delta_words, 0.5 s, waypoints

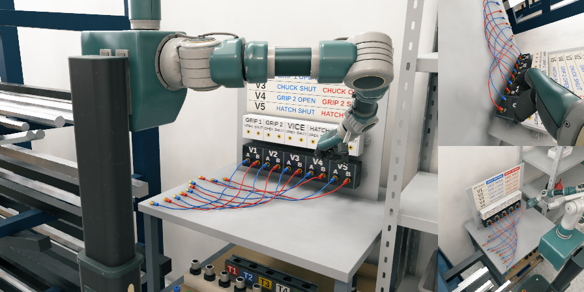R 363 386 1248, 32 85 42, -80 1 60, 11, tips 17 28 106, 17 66 108, 7 43 74, -10 40 66, -22 39 60. Base. Camera 562, 0 26 97, 100 0 0

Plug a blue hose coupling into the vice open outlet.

R left 14 up 13 near 18 tipaway 0 open 1t500500500i500500500m500500500l500500500 B500500500
